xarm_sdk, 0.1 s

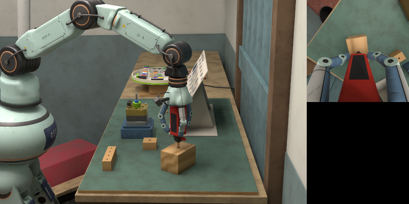R 589 -266 150, 0 0 -100, -29 96 0, 47, tips 0 -30 147, 29 17 147, -26 15 147. Base. Camera 611 -1722 693, -7 95 -29, 100 6 -2
arm.set_servo_cartesian([589.2, -266.4, 150.0, -179.7, 0.0, -162.9])
arm.set_gripper_position(280)
arm.move_thumb(0.0, -30.4, 147.2)
arm.move_index(29.3, 17.4, 147.1)
arm.move_middle(-25.9, 14.9, 147.0)
base.move(0.0, 0.0, 0.0)

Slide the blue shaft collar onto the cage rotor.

arm.set_servo_cartesian([589.2, -266.4, 149.7, -179.8, 0.0, -163.0])
arm.set_gripper_position(158)
arm.move_thumb(0.0, 4.6, 128.2)
arm.move_index(-11.7, -6.6, 119.1)
arm.move_middle(13.1, -7.1, 119.1)
base.move(0.0, 0.3, 0.0)
